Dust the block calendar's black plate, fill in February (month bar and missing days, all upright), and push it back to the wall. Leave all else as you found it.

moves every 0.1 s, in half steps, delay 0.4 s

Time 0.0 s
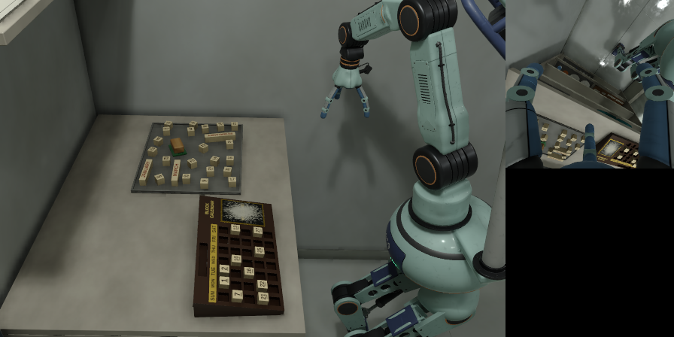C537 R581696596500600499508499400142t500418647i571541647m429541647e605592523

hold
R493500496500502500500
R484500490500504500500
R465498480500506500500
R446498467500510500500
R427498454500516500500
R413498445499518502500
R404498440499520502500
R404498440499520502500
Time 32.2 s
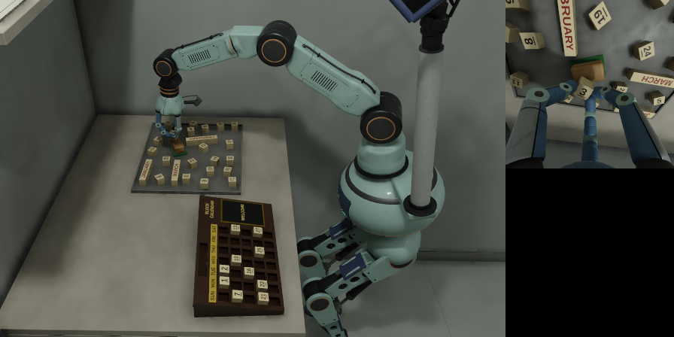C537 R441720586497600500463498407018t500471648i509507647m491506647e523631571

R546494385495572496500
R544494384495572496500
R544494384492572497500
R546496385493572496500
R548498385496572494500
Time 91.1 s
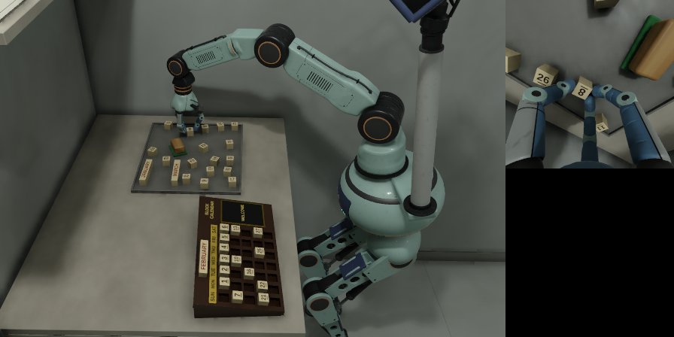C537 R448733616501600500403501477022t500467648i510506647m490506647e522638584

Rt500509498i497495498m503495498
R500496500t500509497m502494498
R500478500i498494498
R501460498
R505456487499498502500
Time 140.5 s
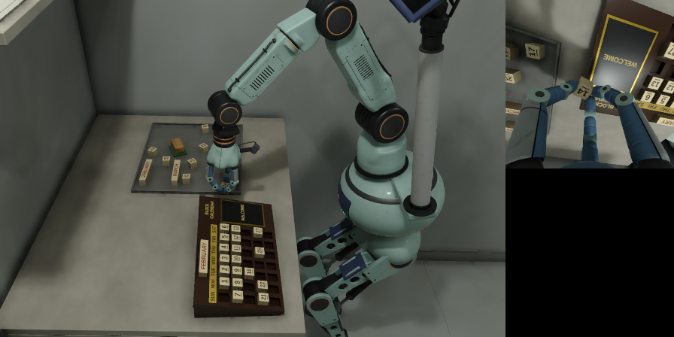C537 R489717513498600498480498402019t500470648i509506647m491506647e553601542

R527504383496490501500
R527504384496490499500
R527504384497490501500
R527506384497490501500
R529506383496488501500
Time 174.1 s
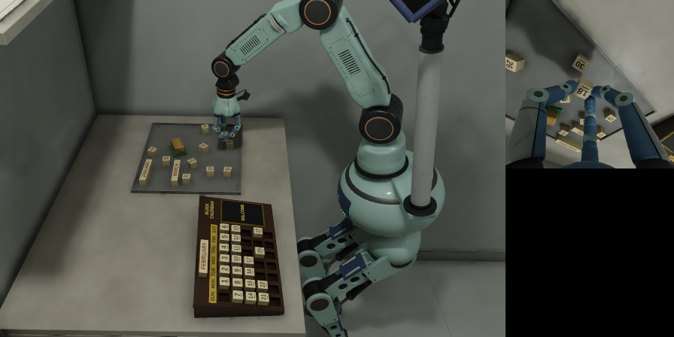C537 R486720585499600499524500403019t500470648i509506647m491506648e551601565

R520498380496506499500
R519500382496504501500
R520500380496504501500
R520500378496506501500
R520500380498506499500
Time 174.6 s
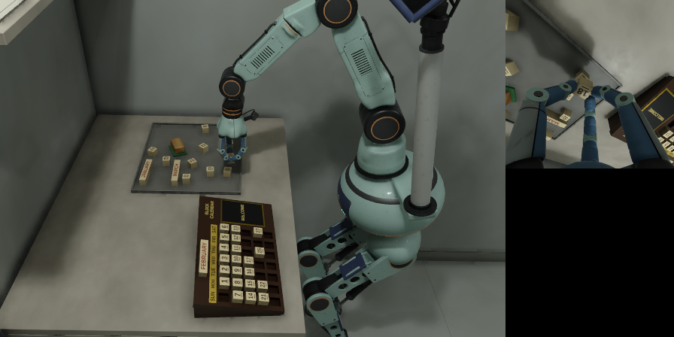C537 R492718552499600497519498402019t500470648i509506647m491506648e558597554

R520500378496504499500
R520502378496504501500
R520504380496506501500
R520504378496506499500
R519504377496504499500
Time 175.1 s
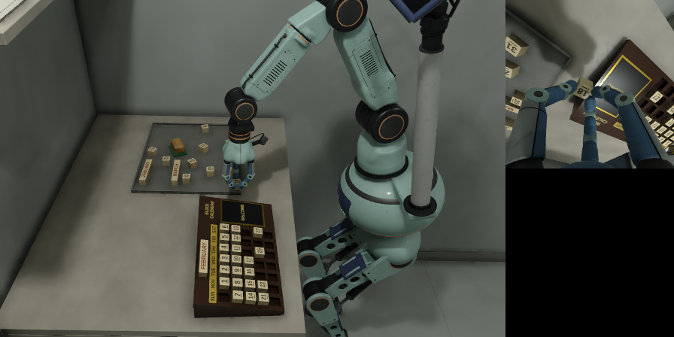C537 R498718519498600496514497401019t500470648i509506647m491506648e559597545

R519504382496504501500
R518504396496506501500
R514506414
R509508437498502499500
R505506461
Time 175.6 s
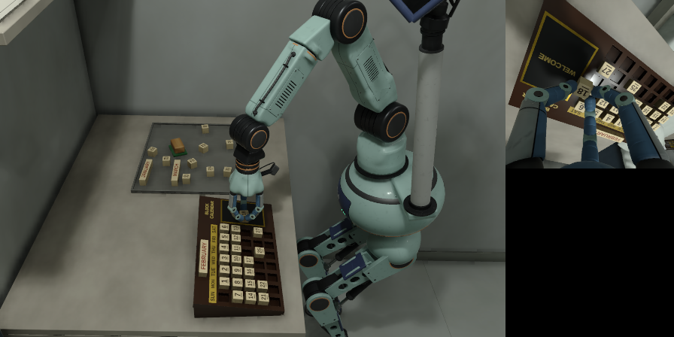C537 R504719486498600494509495401019t500470648i509506647m491506648e556600533

R502504482
hold
hold
hold
R499508502496500501500
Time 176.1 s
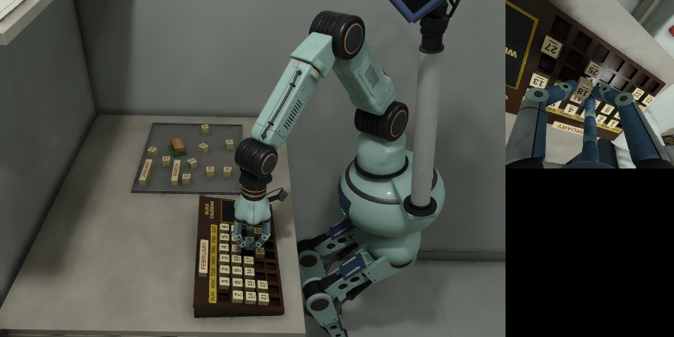C537 R508720465497600493506494400019t500470648i509506647m491506648e555605522

R497514503491500501500
R495514502493500502500
R496514501
R498512499
R498508499
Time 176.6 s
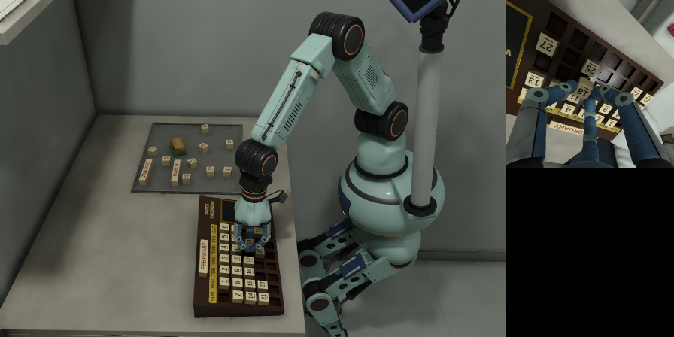C537 R508721464497600492506492401019t500470648i509506647m491506648e554606522

R497504503
R494502504
R497504501506502508500
R503506497509502516500
R508508496509502518500
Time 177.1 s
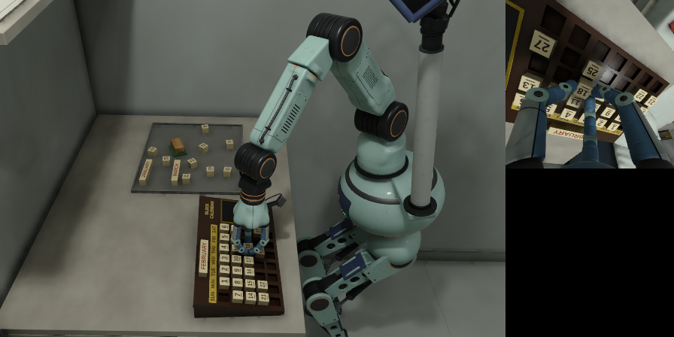C537 R507725464496599489506489401019t500470648i509506647m491506648e553607522

R508508496507502517500
R505504498502500511500
hold
hold
hold
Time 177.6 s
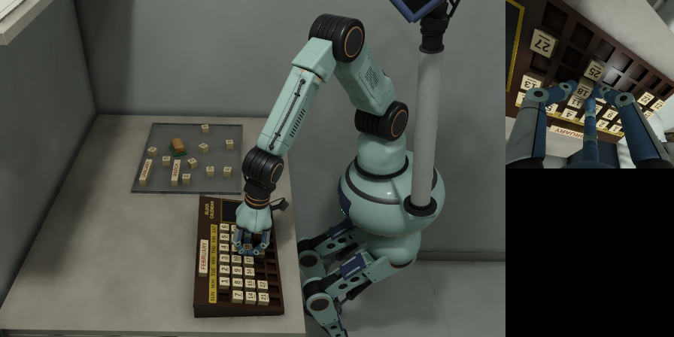C537 R507726464486599494506495400018t500470648i509506647m491506648e555606520

Rt500497500i502501500m498501500
Rt500498499
Rt500498499
Rt500497499i502501500m498501500
Rt500496500i502501500m499500500
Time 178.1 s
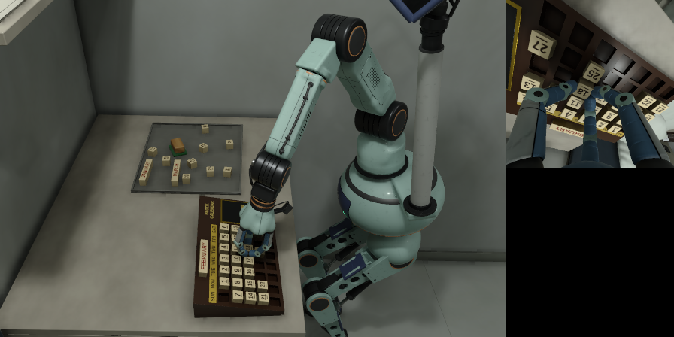C537 R507727464482598495506496400018t500470648i509506647m491506648e556606520

Rt500494500i502501500
hold
hold
hold
hold
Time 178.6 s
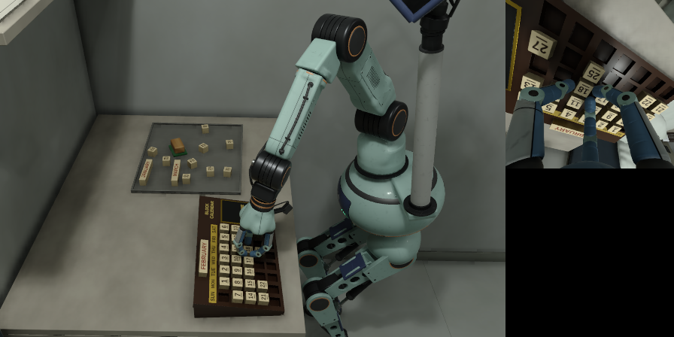C537 R507727464482598495506496400025t500465647i511507647m489507647e556606520

R502486501
R504472501
R500468513500502500500t500501500m499500500
R493474527500504500500i501500500m498501500
R485484550499510497500
R475492572499514496500
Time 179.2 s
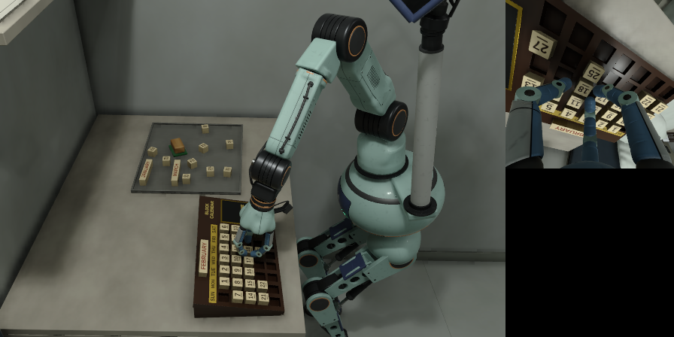C537 R507725464482598495506496400029t500461647i512508647m489507647e556605520

R466496592499516496500
R461500607499518496500m500500499
R458502610500520494500
R457504612500520494500
R458502610499518496500
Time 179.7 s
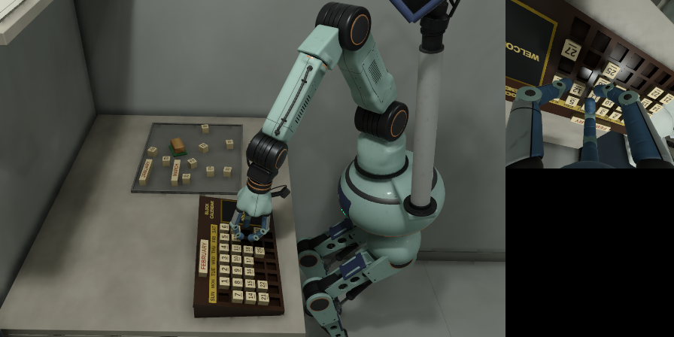C537 R504720475483599495499495400030t500462647i513508647m487508647e558601528

R460502611499520496500
R459504613500520494500
R459506613502520494500
R459506613501520496500
R460506611501520496500
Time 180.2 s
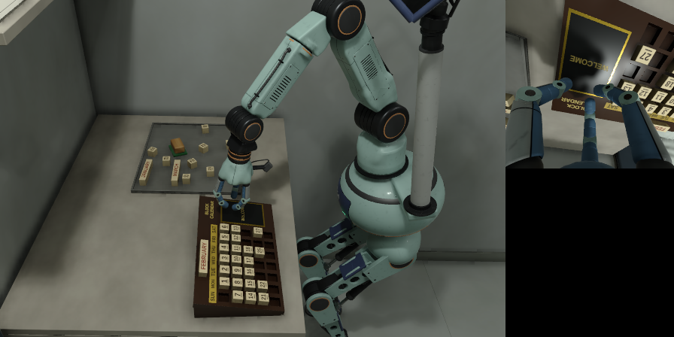C537 R493720505488599496481494402030t500462647i513508647m487508647e556599540

R458506610501520496500
R458506610502520494500
R457506612502520494500
R459508613503520497500
R460508611503520497500
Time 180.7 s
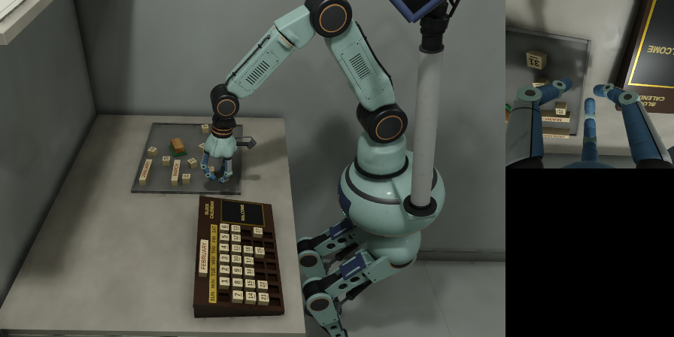C537 R482721536493600497462494408030t500462647i513508647m487508646e551601549

R459508609501520496500
R465508598501518496500
R470506581503514497500
R479506556503510499500
R488506534503506499500
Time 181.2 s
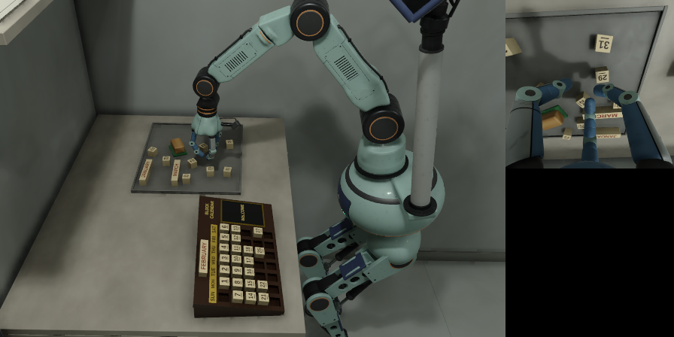C537 R470723567497600499445497416030t500462647i513508647m487508646e541608560

R495504515
R497500503
hold
hold
hold
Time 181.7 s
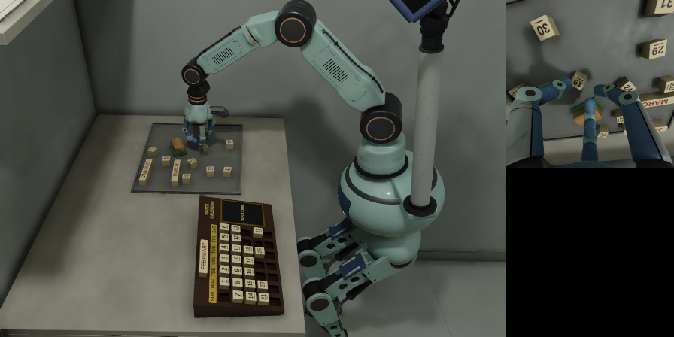C537 R463725587500600500435500424030t500462647i513508647m487508647e534615568

hold
R501512503500502500500
R501524503
R501528503499502502500
R500524500
R500518500
R500514500
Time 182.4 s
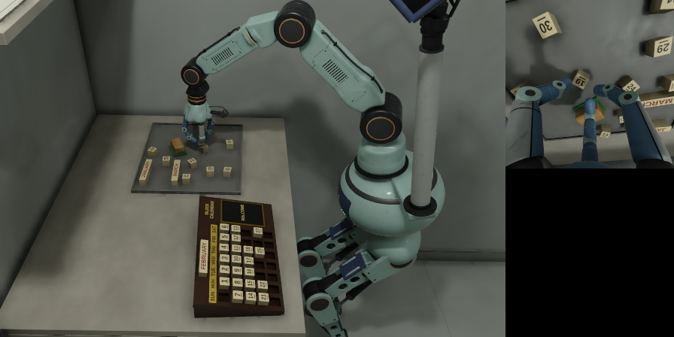C537 R463726588500600500435500424030t500462647i513508647m487508647e534616568

hold
hold
R500500500
hold
Rt500504500i498499500m502499500
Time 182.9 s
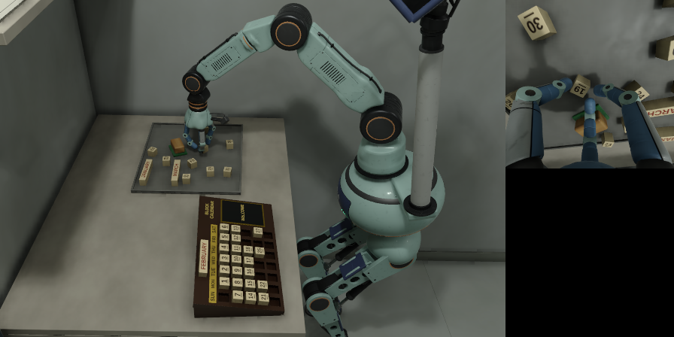C537 R463732588499600500434500425030t500462647i513508647m487508647e532618569

Rt500502501
Rt500502501
Rt500503501i498499500m502499500
Rt500504500i498498500m502499500
Rt500504500i498498500m502499500
Rt500505500m502499500
Ri498499499
Rt500505500i497498499m502498500
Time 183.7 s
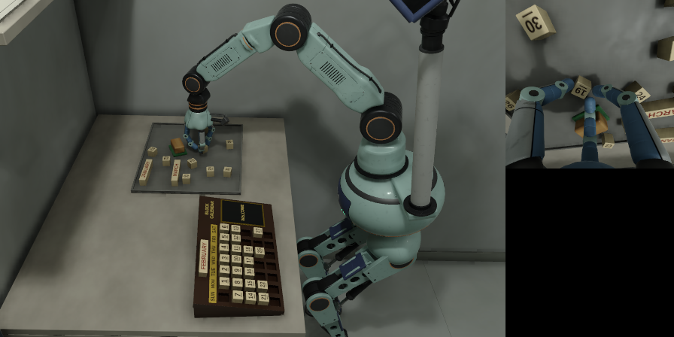C537 R463733588499600500434500425025t500465648i511507647m489507647e532619569

Rt500506499i496497498m502497500
Rt500508498i496496498m502496499
Rt500508497i497496498m502495498
Rt500509497i499495498m501495498
R500498500m500496498
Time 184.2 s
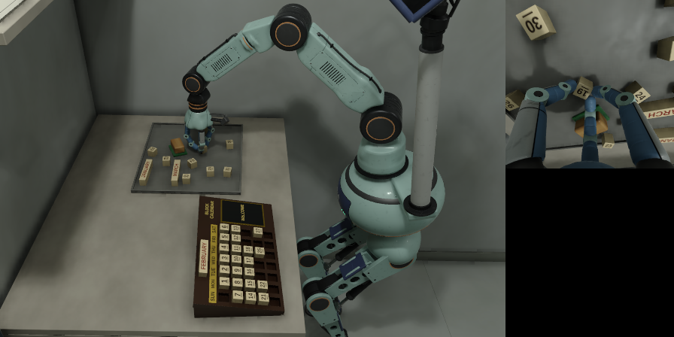C537 R463733588499600500434500425019t500469649i509506647m491506647e532618569

R500478500
R501456498
R506450487500498500500
R512456472500494500500
R519466450498490499500
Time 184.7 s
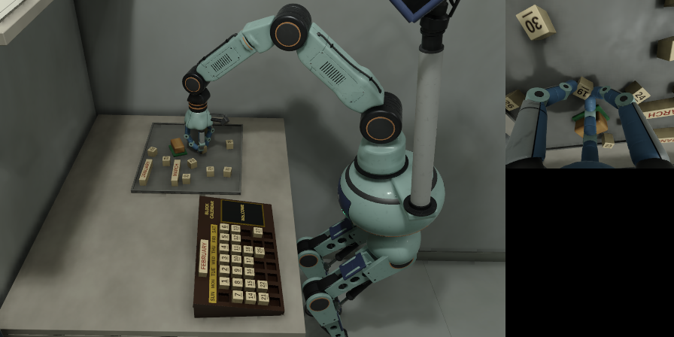C537 R463732588499600500434500425018t500470648i508506647m491506647e532618569

R527476427498486499500
R537484405498482499500
R542486390498478499500
R544488382497478501500
R544492382497478501500
